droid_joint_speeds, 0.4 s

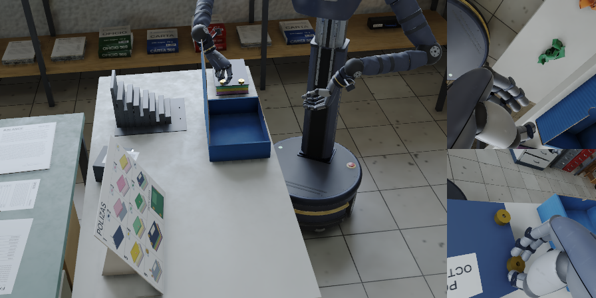R joints -27 65 -2 107 96 -56 -78, 311 -351 869, 0 -1 -100, 21 98 -1, 18, tips 14 29 124, 24 62 126, 7 63 126, -10 40 61, -21 40 54. L joints 8 42 -47 118 49 -52 157, 388 41 906, 33 -92 -21, 7 -20 98, 24, tips 15 -28 124, 21 -66 125, 4 -66 125, -12 -67 122, -28 -69 109. Torso joints 815. Base. Camera 2096 474 2046, -71 -33 -62, -41 91 -2

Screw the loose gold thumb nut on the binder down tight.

[-0.63, -0.71, 0.62, 0.54, -1.58, 0.48, 2.26, 0.97, 0.000, 0.000, 0.000, 0.000, 0.000, 0.000, 0.000, 0.000, 0.000, 0.000, 0.001, -0.006, -0.001, 0.000, -0.003, 0.00, 0.00, 0.00, 0.01, 0.00, 0.00, 0.00, 0.75, 0.000, 0.000, 0.000, 0.000, 0.000, 0.000, 0.000, 0.000, 0.000, 0.000, 0.000, 0.000, 0.000, 0.000, 0.000, -0.001, 0.000, 0.000, 0.000]
